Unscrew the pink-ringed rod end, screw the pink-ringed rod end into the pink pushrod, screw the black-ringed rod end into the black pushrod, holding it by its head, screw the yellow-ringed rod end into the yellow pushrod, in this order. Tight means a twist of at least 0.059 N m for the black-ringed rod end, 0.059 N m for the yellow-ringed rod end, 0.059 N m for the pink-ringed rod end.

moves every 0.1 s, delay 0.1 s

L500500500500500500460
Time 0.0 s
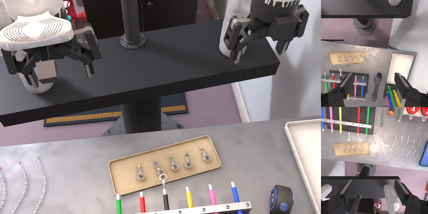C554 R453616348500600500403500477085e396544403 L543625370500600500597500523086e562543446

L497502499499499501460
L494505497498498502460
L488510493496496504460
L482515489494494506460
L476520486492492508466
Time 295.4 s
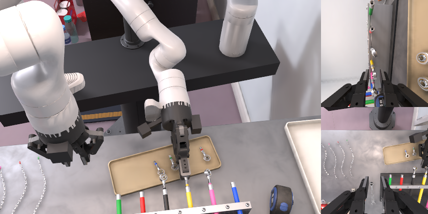C554 R454651327500600500599500511027e416549392 L509678332511514402500599514025e454628461

hold
hold
L500500500499497517500e504482489
L500500500497495533500e508468479
L500499499496495537500e509469477
L500500499497495537500
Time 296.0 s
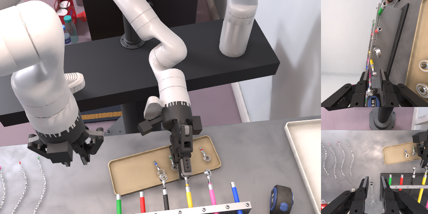C554 R454651327500600500599500511027e416549392 L509678332511514402467594510025e457618454

L500500500497495536500
L500500500497495534500
L500500500497495532500
L501500499497496532500
L500500500497496532500
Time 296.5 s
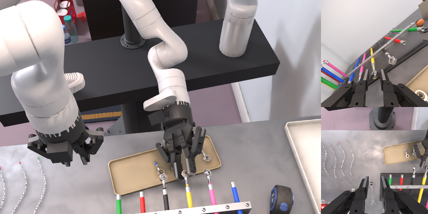C554 R454651327500600500599500511027e416549392 L508678332511514402415553498025e463606443

L501500500497495531500
L499501499497496531500
L500501499498496530500
L500500500498496530500
L500500500497496530500
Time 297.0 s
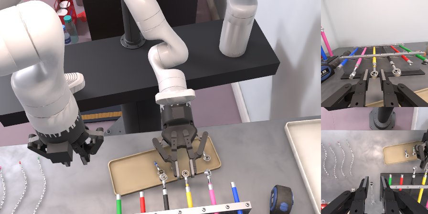C554 R454651327500600500599500511027e416549392 L508678332511514402401495489025e469598434

L501500499497496529500e514489479
L500501500498496529500e523484469
L500500500497495533500e533481457
L501500499497495537500e540485450
L500500499496495539500e543490449
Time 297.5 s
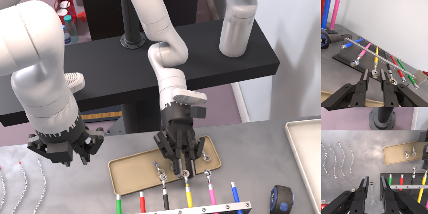C554 R454651327500600500599500511027e416549392 L508678332511514402423438482025e484590415

L500500499496495539500e544496449
L499500499496495539484e545502451
L501500498496495539500e548508450
L500501499497497532500e540511460
L501501499500501503500e504502496
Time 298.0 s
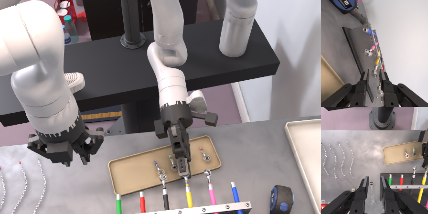C554 R454651327500600500599500511027e416549392 L509678332511514402488402485025e508591391

L500502500502504475500e467493531
L499501500503505463500e453492547
L500501501504505461500e452497552
L500501501504505461500e453503554
L500501501504505460500e454510556
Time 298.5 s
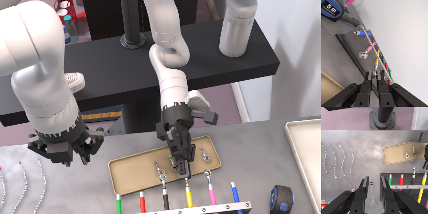C554 R454651327500600500599500511027e416549392 L509678332510514401442420483009e486590412

L500501501504505460500e455518557
L500501501504505463500e459524555
L500500502503504466500e469523545
L500500502503504468500e480518530
L500500502503504468500e486515522
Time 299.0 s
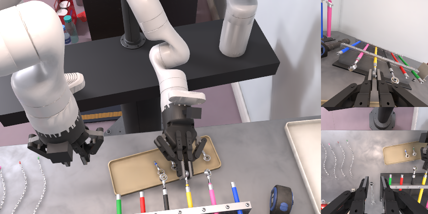C554 R454651327500600501599500511027e416549392 L509678331510514402404477486009e467600436

L500500502503504468500
L500500502503504468500
L500500502502505468500
L500500502502505467500
L500500502503505466500
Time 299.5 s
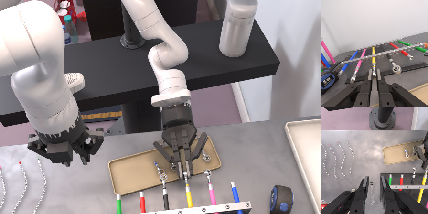C554 R454651327500600501599500511027e416549392 L509678331511514402407536495009e461608445

L500500502503505465500
L499500502503505464500
L499500502503505464500
L499500502503505463500
L499500502504505461500
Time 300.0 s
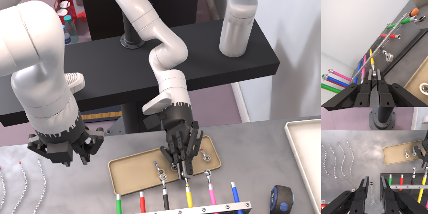C554 R454651327500600500599500511027e416549392 L509678331511514402448585506009e456621456

L499500502504505463516
L499500502503505471500e496520513
L499500502501503481500e499507504
L499500502501502490500e500500501
Le500499500
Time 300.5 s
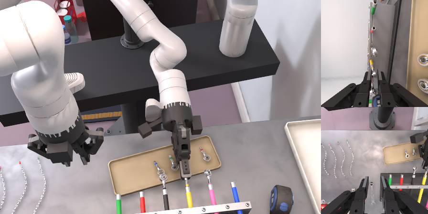C554 R454651327500600500599500511027e416549392 L509678332511514402498599514024e454628461

hold
L500500499
hold
L500500500
hold
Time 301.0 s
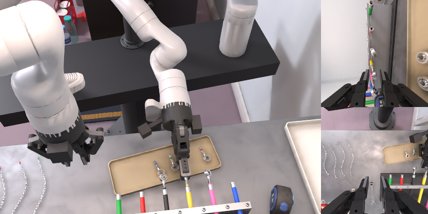C554 R454651327500600500599500511027e416549392 L509678332511514402499599514025e454628461

hold
L500500500498497517500e504482488
L500500500497495533500e508468479
L500499499496495537500e509469477
L500500500497495536500e510473478
L500500499497495536500
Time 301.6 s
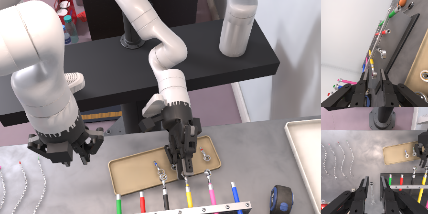C554 R454651327500600500599500511027e416549392 L509678332511514402448585506025e458615452

L500500500497495534500
L501500500497495533500
L500500500497496532500
L500500499497496531500
L500501500498496531500
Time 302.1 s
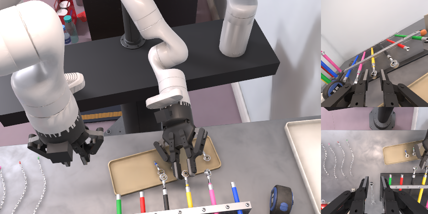C554 R454651327500600500599500511027e416549392 L509678332511514402407537495025e464604441

L500500499498496531500
L500500499497495531500
L500500500497495530500
L500500500497496530500
L501501500498496529500e520485471
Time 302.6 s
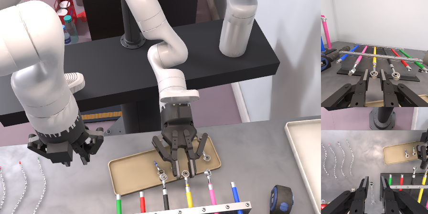C554 R454651327500600500599500511027e416549392 L509678332511514402403478486025e470597432

L500501500498496529500e528481461
L500499499497496533500e535483455
L500500499496495538500e540487450
L501500499496495539500e544492448
L499500499496495539500e545497450
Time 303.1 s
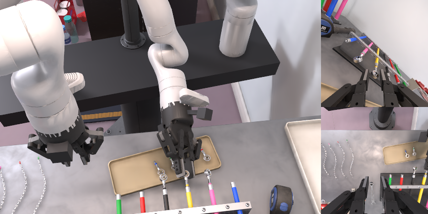C554 R454651327500600500599500511027e416549392 L509679332511514402440422482025e490589408

L500500498497495539484e547503451
L499501499496495539500e548510451
L501500499497496532500e540514460
L500500499499501504500e503502496
L500502499502505475500e467492531
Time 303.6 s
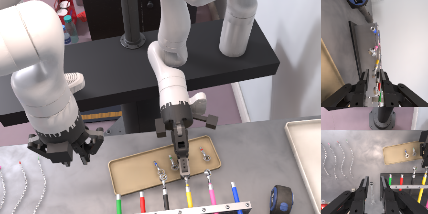C554 R454651327500600500599500511027e416549392 L509678332510514402488402485022e508591390

L499501500504505463500e452491547
L500501501504505460500e452495552
L501501501504505460497e452502553
L501501501504505461500e453508555
L501500501504505461500e455516556
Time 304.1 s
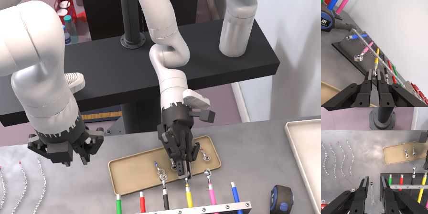C554 R454651327500600501599500511027e416549392 L509679332510514402426435483009e482591417

L500500501503504462500e458522555
L500500501503504465500e463527551
L500500501503504467500e471526542
L500500501503504468500e480521530
L500500501503505468500
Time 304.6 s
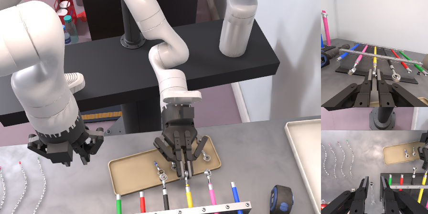C554 R454651327500600501599500511027e416549392 L509678332511515402401495488009e465603440

L500500501503505467500
L500500501502504467500
L500500501502504467500
L500500501503505466500
L500500501503505465500
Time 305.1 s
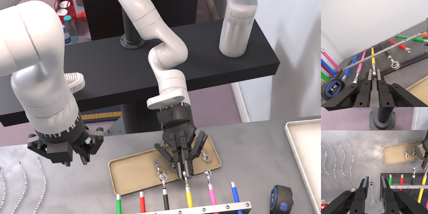C554 R454651327500600500599500511027e416549392 L509678331511514402416555499009e459612449

L499500501503505464500
L499500501503505464500
L499500501503505469500
L499500501503504474500
L499500501502504476500
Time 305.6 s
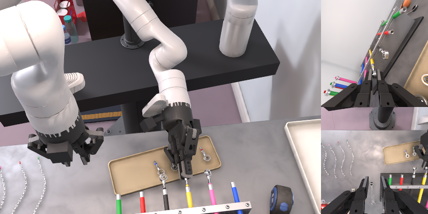C554 R454651327500600500599500511027e416549392 L509678331512514402463592509009e455624459

L499500501502504477516
L499500501502503479500e499506504
L499500501502503481500e500499500
L499500501501502487500
hold
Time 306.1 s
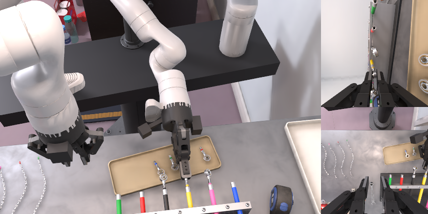C554 R454651327500600500599500511027e416549392 L509678332512513402499599513011e453630462

hold
hold
hold
hold
L500501500499498516500e505477485
L500500500497496533500
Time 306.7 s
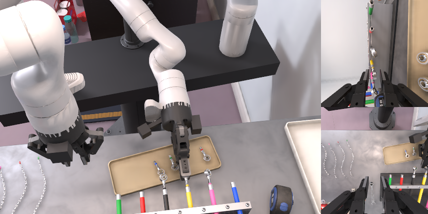C554 R454651327500600500599500511027e416549392 L509678332511514402496599513025e454626459

L501499499497495538500
L500500500497495537500
L500500500497495535500
L499500500497495534500
L501500499497495533500
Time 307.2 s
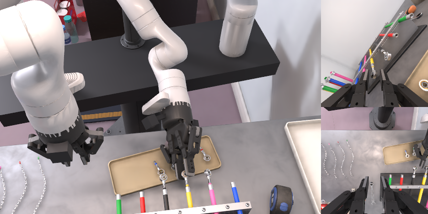C554 R454651327500600500599500511027e416549392 L509678332511514402432573503025e460610448

L500500499497496532500
L500500500497496531500
L500500500497496531500
L500500499497496531500
L501500499498496531500
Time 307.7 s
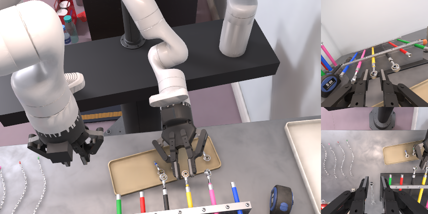C554 R454651327500600500599500511027e416549392 L509678332511514402402519492025e466601437

L500500500498496530500
L500500500497495529500
L499501500497496530500e518486474
L500501500498496530500e528481462
L502500499497495533500e535482455
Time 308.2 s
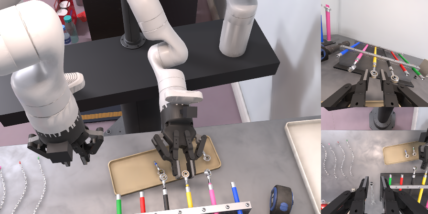C554 R454651327500600500599500510027e416549392 L509679332511515402409461485025e476593424

L499500499497495537500e541486450
L501500499496495539500e544491448
L500499499496495539500e545497449
L500500499497495539484e546503450
L500500498496495539500e548510451
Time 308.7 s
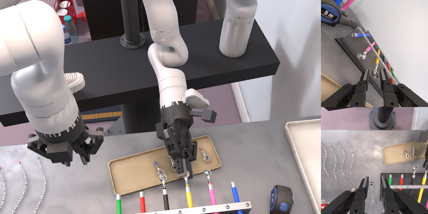C554 R454651327500600500599500511027e416549392 L509678332511514402460410482025e500589398

L500501498497496532500e539514460
L500501499499501503500e503503495
L500502500502505474500e467493530
L499501501503506463500e453491547
L499501501504505461500e451495552
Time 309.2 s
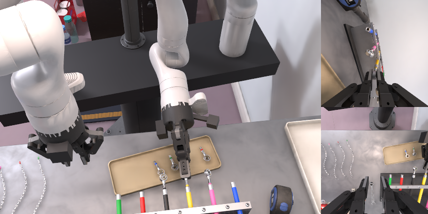C554 R454651327500600500599500511027e416549392 L509678332510514401468407484009e498589400

L499501501504505461500e452502554
L499501501504505461500e453509555
L500501501504505461500e455516556
L500501501504505462500e458522555
L500501502503505465500e463527552
